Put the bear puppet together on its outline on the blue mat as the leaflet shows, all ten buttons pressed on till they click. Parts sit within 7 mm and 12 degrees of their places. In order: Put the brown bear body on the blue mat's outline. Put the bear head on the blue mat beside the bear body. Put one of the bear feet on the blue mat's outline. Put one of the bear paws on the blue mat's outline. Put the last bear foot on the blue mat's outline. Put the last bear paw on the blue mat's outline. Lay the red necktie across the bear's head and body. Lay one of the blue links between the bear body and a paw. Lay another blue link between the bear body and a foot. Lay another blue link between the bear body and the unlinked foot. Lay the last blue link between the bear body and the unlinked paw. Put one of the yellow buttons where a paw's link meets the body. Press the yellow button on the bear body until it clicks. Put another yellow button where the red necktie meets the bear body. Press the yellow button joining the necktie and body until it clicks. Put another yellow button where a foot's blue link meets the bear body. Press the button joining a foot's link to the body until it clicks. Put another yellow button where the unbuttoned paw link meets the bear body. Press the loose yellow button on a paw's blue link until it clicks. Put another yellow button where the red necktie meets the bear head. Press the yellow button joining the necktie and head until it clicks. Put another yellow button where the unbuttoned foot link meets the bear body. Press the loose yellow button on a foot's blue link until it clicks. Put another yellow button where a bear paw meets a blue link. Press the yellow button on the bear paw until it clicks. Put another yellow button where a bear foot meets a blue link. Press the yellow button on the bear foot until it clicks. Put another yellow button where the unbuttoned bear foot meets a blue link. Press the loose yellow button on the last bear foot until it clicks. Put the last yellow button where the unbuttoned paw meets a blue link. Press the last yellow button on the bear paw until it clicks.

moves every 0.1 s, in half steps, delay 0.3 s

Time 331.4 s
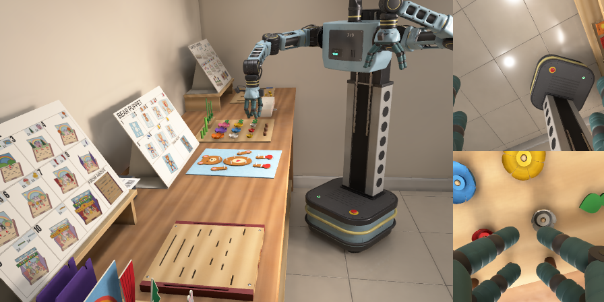C521 R524624672500600500547500588014t519485631i519515631m481515631r481485631e553552741 L648566613500600500423500564112t519566631i519434631m481434631r481566631e717544617

Rt500466504i500535504m500535504r500465504
Rt500457500i500544500m500545500r500456500
Rt500464496i500538496m500538496r500462496
hold
hold
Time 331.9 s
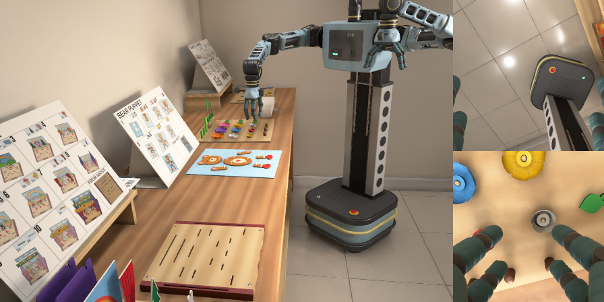C521 R524624672500600500547500588057t519462636i519535636m481535636r481465636e553552741 L648566613500600500423500564112t519566631i519434631m481434631r481566631e717544617

hold
hold
R501494502
R501488502
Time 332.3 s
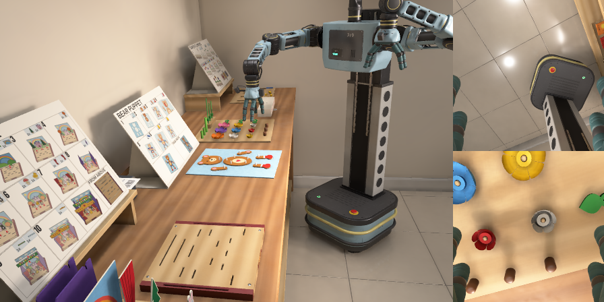C521 R524624672500600500547500588112t519434631i519565632m481565631r481435631e553552741 L648566613500600500423500564112t519566631i519434631m481434631r481566631e717544617

R502474503
R502460503
R500446504
R499440503
R502452503
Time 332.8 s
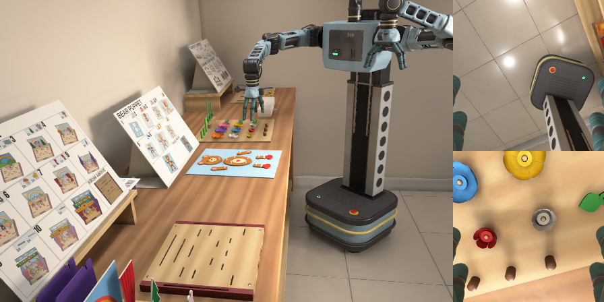C521 R524622672500600500547500588112t519434631i519566631m481566631r481434631e553551741 L648566612500600500423500564112t519566631i519434631m481434631r481566631e717544617

hold
hold
hold
hold
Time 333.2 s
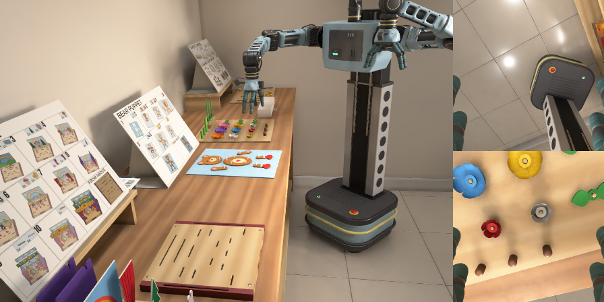C521 R524614672500600500547500588112t519434631i519566631m481566631r481434631e553547742 L648566613500600500423500564112t519566631i519434631m481434631r481566631e717544617

hold
R495498508500502500500
R487498520499506498500
R471498540498514494500
R453498564496522491500
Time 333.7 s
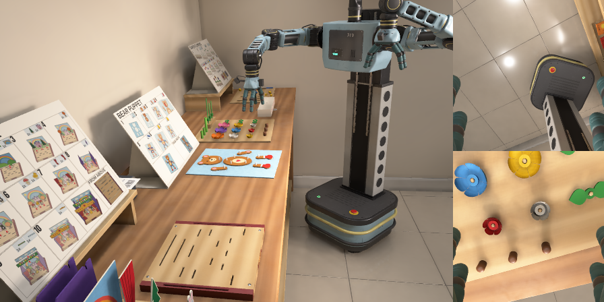C521 R524612672500600500547500588112t519434631i519566631m481566631r481434631e553547742 L648566613500600500423500564112t519566631i519434631m481434631r481566631e717544617

R437496590496532486500
R422494619495540484500e474518586
R413492649493550481500
R406490679491556479500
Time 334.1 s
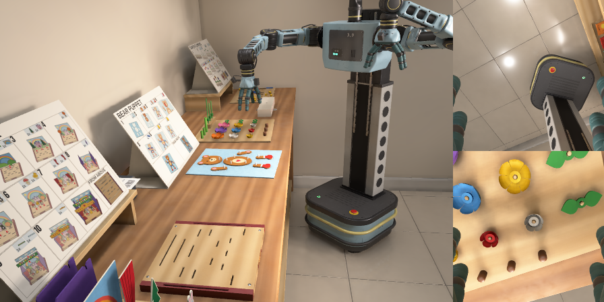C521 R519612678503600499554499584112t519434631i519566631m481566631r481434631e551547746 L648566612500600500423500564112t519566631i519434631m481434631r481566631e717544617

R407488710490564480500e489518638
R411482738490570480500e501518654
R422478767490574480500e517514663
R440470791489578483500e537508671
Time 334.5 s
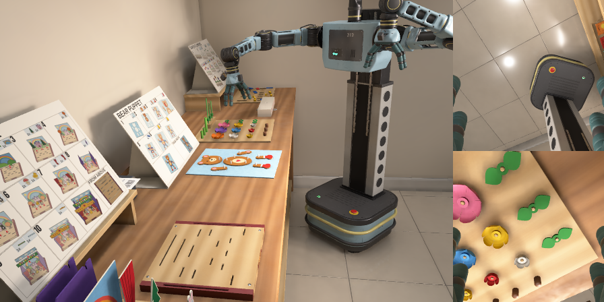C521 R504611701513599493574496567112t519434631i519566631m481566631r481434631e547549762 L648566613500600500423500564112t519566631i519434631m481434631r481566631e717544617

R463460812490580485500e558504672
R490448825491582489500
R521438832492584491500
R552426828494582494500
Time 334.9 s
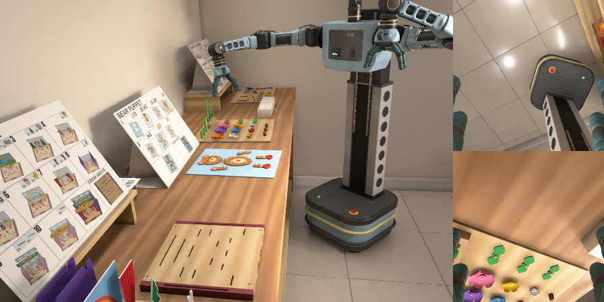C521 R491607743517596480594490531112t519434631i519566631m481566631r481434631e548552789 L648566613500600500423500564112t519566631i519434631m481434631r481566631e717544617

R583414818496580498500
R610404800498578501500e640468614 Le496500498
R634396775502574503500e649460595
R650390748505570504500e646452572
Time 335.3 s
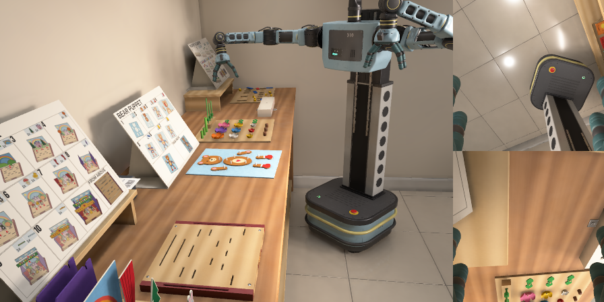C521 R493597796509594468598487487112t518434631i519566631m481566631r481434631e562550817 L648566613500600500423500564112t519566631i519434631m481434631r481566631e717544617

R660386716508566505500
R664392685509562503500
R661400654511558502500
R649410625510552501500
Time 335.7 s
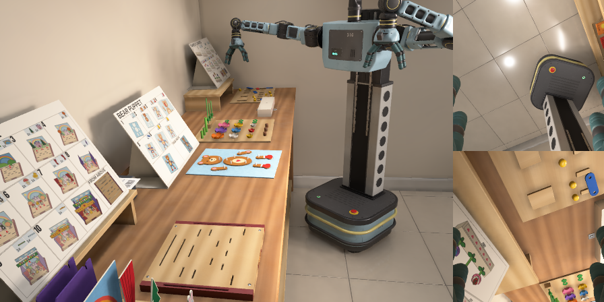C521 R513581841493594468585489448112t519434631i519566631m481566631r481434631e586545834 L648566613500600500423500564112t519566631i519434631m481434631r481566631e717544616

R631422596509546499500
R605438571506536498500
R577456546506526498500
R545472526503516498500
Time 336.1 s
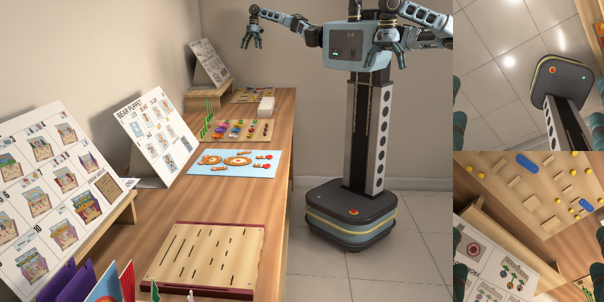C521 R538565866482596477564494423112t519434631i519566631m481566631r481434631e607538839 L648566613500600500423500564112t519566631i519434631m481434631r481566631e716544616

R522486512
hold
hold
R502500499
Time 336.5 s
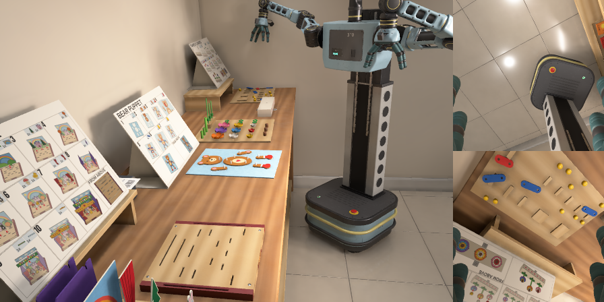C521 R550558874479596483552496414112t519434631i519566631m481566631r481434631e616533839 L648566613500600500423500564112t519566631i519434631m481434631r481566631e716544616

hold
hold
R496502498501502502500
R492504495500502504500
R482508495500504507500
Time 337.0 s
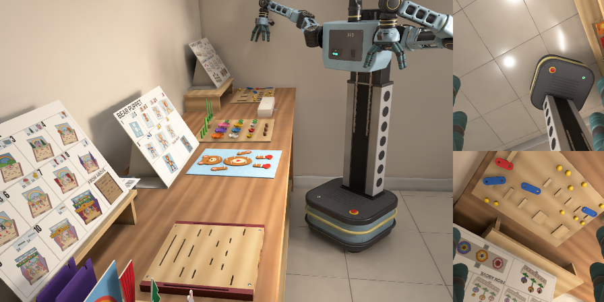C521 R550558874479596483551496414112t519434631i519566631m481566631r481434631e616533839 L648566613500600500423500564112t519566631i519434631m481434631r481566631e716544616

R473514491498508511500
R460520490498510516500
R451524486497514521500
R438528485497516525500
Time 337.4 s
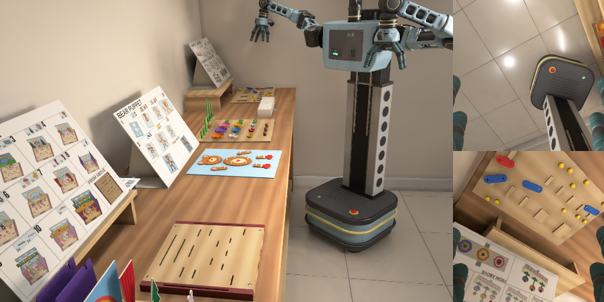C521 R549558874478596483550497414112t519434631i519566631m481566631r481434631e617534839 L648566613500600500423500564112t519566631i519434631m481434631r481566631e716544616

R431530485495520529500
R422532486496522534500
R417532489495524537500
R413532494496526538500
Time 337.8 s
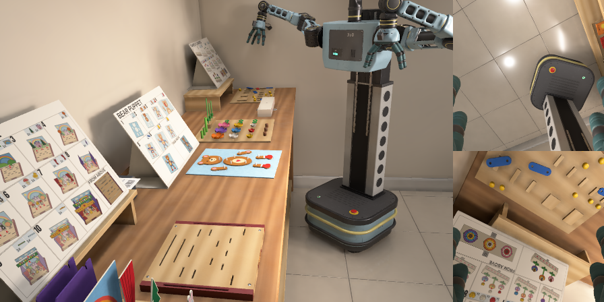C521 R541562872467593484544500410112t519434631i519566631m481566631r481434631e618538840 L648566613500600500423500564112t519566631i519434631m481434631r481566631e716544616

R412530500495528541500
R414528507495530544500e501556502 Le500500500
R417526515496530545500
R421522522496530545500
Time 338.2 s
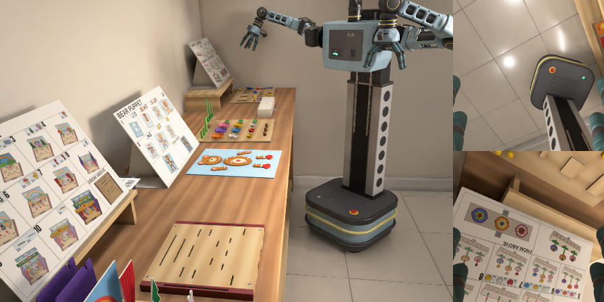C521 R528567870449585487532505405112t519434631i519566631m481566631r481434631e618544840 L648566613500600500423500564112t519566631i519434631m481434631r481566631e716544616

R427520530496530545500
R436516537495528544500
R443512541495528541500
R451510546496528538500
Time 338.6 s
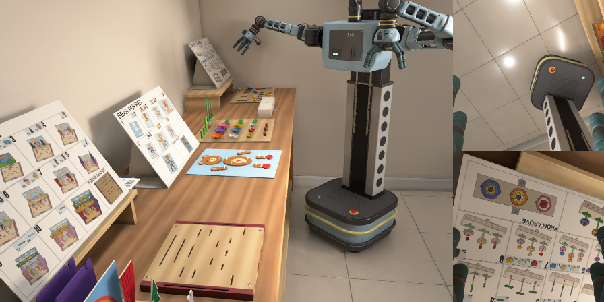C521 R513572873429570494515507401112t519434631i519566631m481566631r481434631e618552841 L648566613500600500423500564112t519566631i519434631m481434631r481566631e716544616

R458508546498526537500
R467506545497524533500
R475506542498520530500
R481504536497518525500e484534494
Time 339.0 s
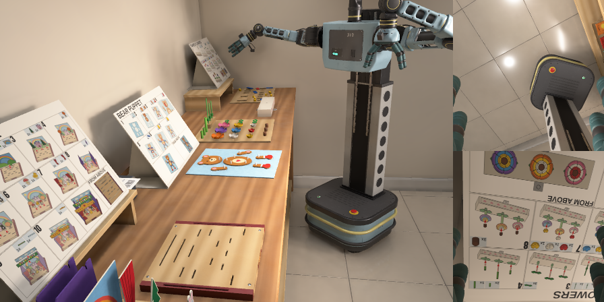C521 R503574879415552504498506400112t519434631i519566631m481566631r481434631e615559840 L648566613500600500423500564112t519566631i519434631m481434631r481566631e716544616

R485504531499514520500
R489502524498512516500
R495500518499508510500
hold
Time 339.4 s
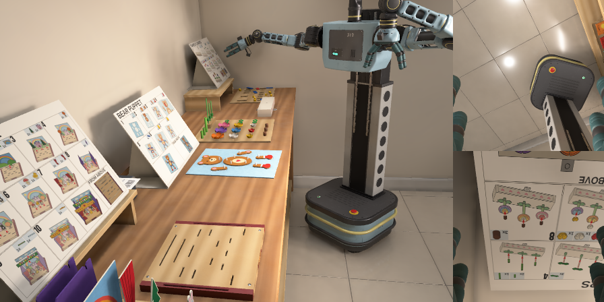C521 R497575886408538514486502401112t519434631i519566631m481566631r481434631e613564839 L648566613500600500423500564112t519566631i519434631m481434631r481566631e716544616

hold
R501500502501502502500
hold
hold
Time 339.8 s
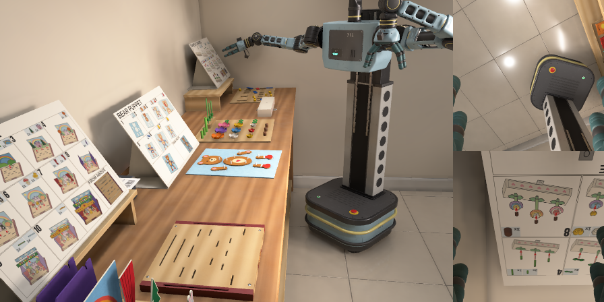C521 R496575889407531518481500402112t519434631i519566631m481566631r481434631e611567839 L648566613500600500423500564112t519566631i519434631m481434631r481566631e716544616

R502498499
hold
Ri500502499m500502499
Ri500496502m500495502
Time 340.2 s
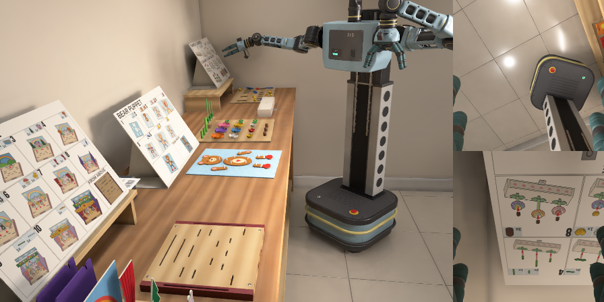C521 R496575889407531519480500402112t519434631i519566631m481566631r481434631e611567839 L648566613500600500423500564112t519566631i519434631m481434631r481566631e716544616

Ri500495502m500495502
hold
Ri500495502m500495502
Ri500495502m500495502
Ri500495502
Ri500495502m500495502
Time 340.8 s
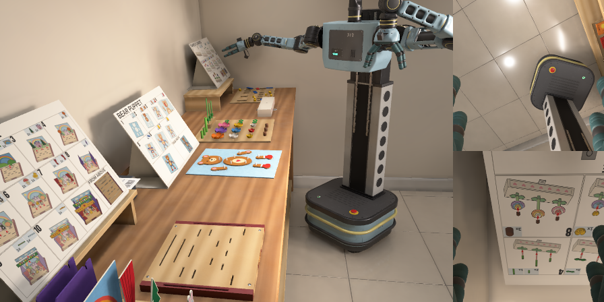C521 R496575889407531519480500402112t519434631i519563633m481562632r481434631e611567839 L648566613500600500423500564112t519566631i519434631m481434631r481566631e716544616

Ri500495501m500495501
Ri500495501m500495501
Ri500495501m500495501
Ri500495501m500495501
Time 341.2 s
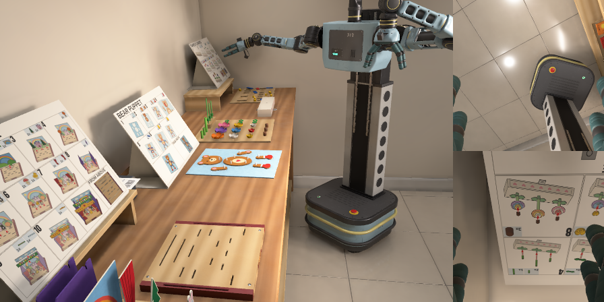C521 R496575889407531519480500402107t519434631i519557635m481558634r481434631e611567839 L648566613500600500423500564112t519566631i519434631m481434631r481566631e716544616

Ri500495501m500495501
Ri500495501m500495501
Ri500495501m500495501
Ri500495501m500495501
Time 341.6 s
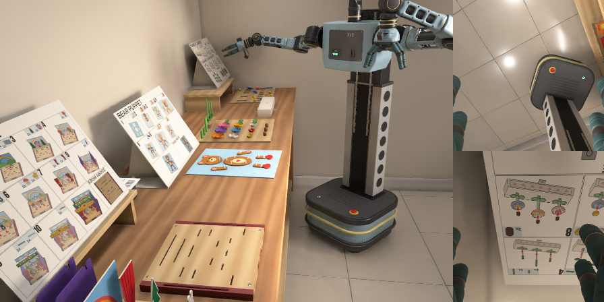C521 R496575889407531519480500402102t519434631i519552636m481552635r481434631e611567839 L648566613500600500423500564112t519566631i519434631m481434631r481566631e716544616

Ri500495501m500495501
R502498496i500495501m500495501
Ri500495501m500495501
Ri500495501m500495501
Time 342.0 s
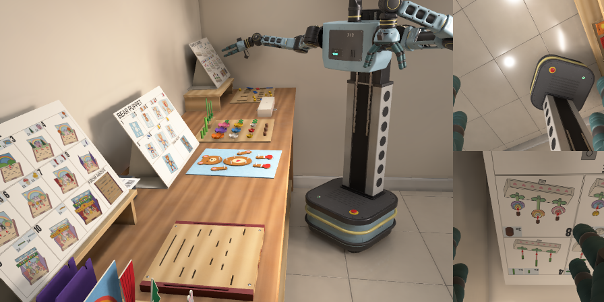C521 R496575889407531519480500402097t519434631i519547637m481547637r481434631e611567839 L648566613500600500423500564112t519566631i519434631m481434631r481566631e716544616

Ri500495500m500495500
Ri500495500m500495500
Ri500495500m500495500
Ri500495500m500495500
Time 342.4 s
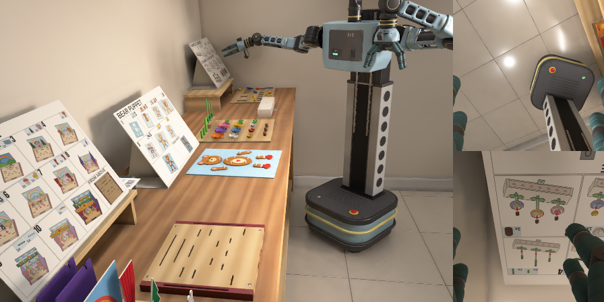C521 R496575889407531519480500402091t519434631i519541638m481541638r481434631e612567839 L648566613500600500423500564112t519566631i519434631m481434631r481566631e716544616

Ri500495500m500495500
Ri500495500m500495500
Ri500495500m500495500
Ri500495500m500495500
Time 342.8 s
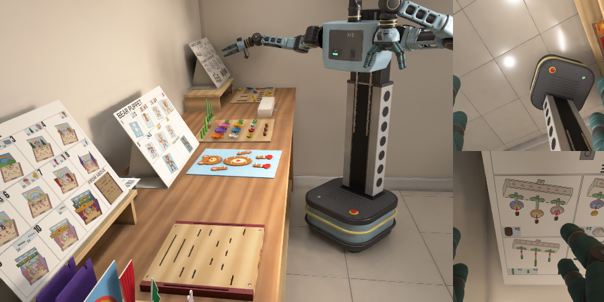C521 R496575889407531519480500402086t519434631i519536638m481536638r481434631e612567839 L648566613500600500423500564112t519566631i519434631m481434631r481566631e716544616

Ri500495500m500495500
Ri500495500m500495500
Ri500495500m500495500
Ri500495500m500495500
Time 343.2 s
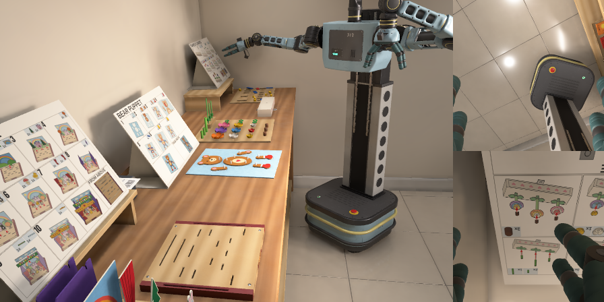C521 R496575889407531519480500402080t519434631i519531638m481531638r481434631e612567839 L648566613500600500423500564112t519566631i519434631m481434631r481566631e716544616

Ri500495500m500495500
Ri500495499m500495499
Ri500495499m500495499
Ri500495499m500495499
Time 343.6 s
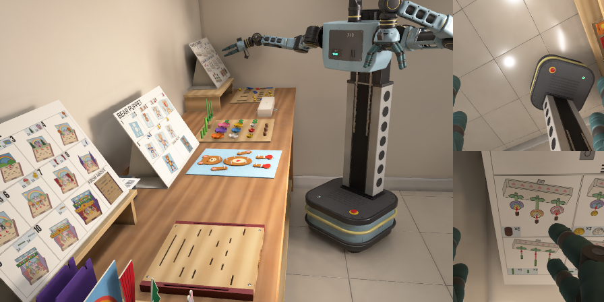C521 R496575889407531519480500402075t519434631i519525638m481525638r481434631e612567839 L648566613500600500423500564112t519566631i519434631m481434631r481566631e716544616

Ri500495499m500495499
Ri500495499m500495499
Ri500495499m500495499
Ri500495499m500495499
